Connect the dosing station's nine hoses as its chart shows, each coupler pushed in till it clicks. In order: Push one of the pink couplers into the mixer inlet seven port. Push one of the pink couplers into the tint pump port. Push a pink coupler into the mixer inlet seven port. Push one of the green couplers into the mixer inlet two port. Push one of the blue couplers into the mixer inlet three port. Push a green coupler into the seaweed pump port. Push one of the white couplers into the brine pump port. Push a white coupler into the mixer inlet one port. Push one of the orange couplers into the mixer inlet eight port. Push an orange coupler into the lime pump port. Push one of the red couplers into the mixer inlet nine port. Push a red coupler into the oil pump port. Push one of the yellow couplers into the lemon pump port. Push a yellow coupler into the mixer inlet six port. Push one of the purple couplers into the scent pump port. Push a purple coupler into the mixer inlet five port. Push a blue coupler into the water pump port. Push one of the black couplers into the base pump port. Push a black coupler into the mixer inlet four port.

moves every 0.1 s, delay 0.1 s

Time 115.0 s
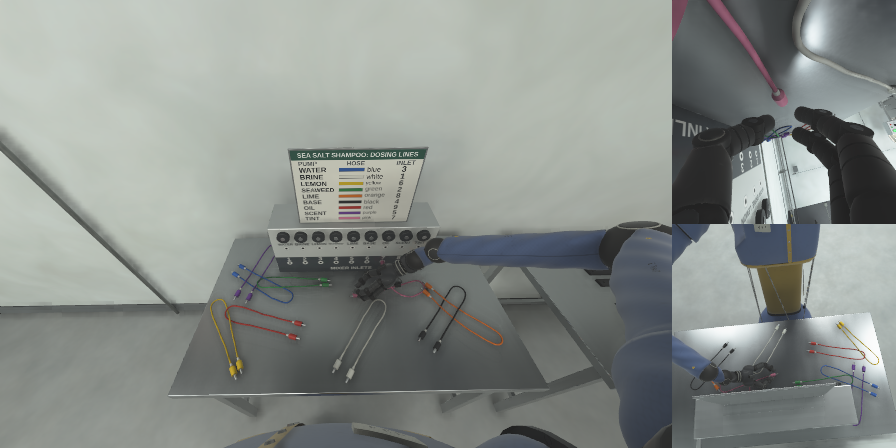C543 R526712375421560490492473404020t500478675i515522677m485521677e658589323

R499516499t500499501i500501501m500500501
R499511499500500500500t500498501m500502501
R499506499m500503501
R499502499
R499502498500500499500
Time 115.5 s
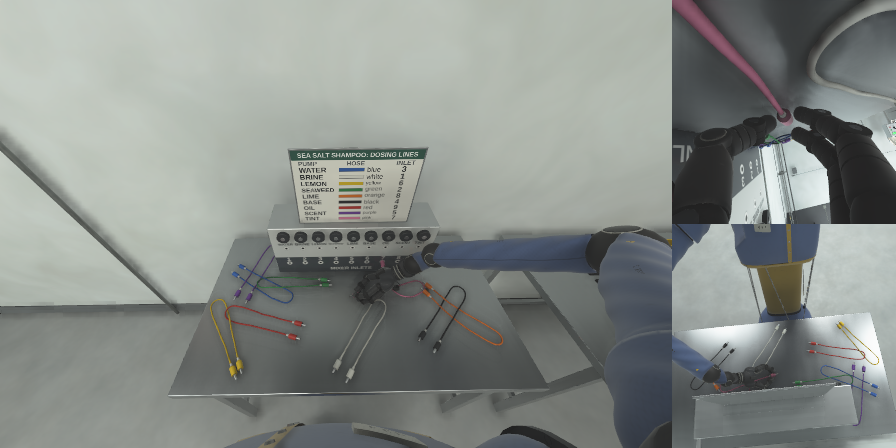C543 R526718375421560490493474404020t500479676i515522678m485521678e655594325

Rt500502501i500496500m500495500
hold
Rt500503501m500495500
Rt500504501i500495500m500495500
Rt500504500m500495500
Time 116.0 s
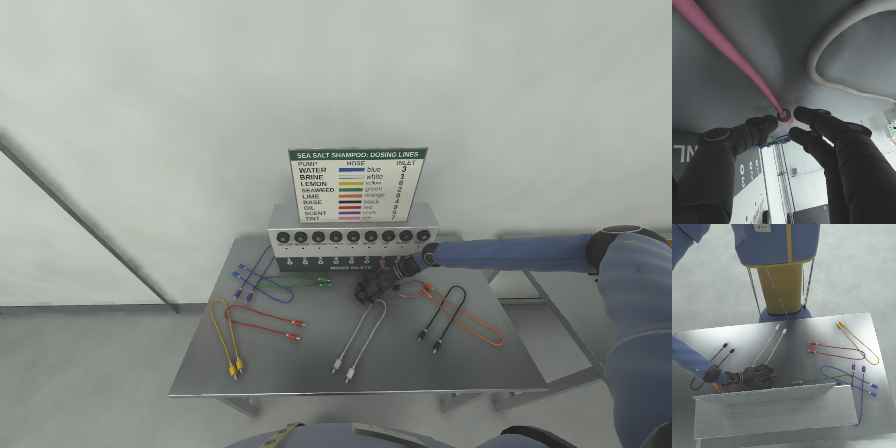C543 R526718376421560489493474404015t500481676i515521678m485517678e655594325

Rt500505500i500495500m500495500
Rt500505500i500494500m500495500
Rt500505500m500495500
Rt500501500i500498500m500498500
Rt500509496i500490497m500494497
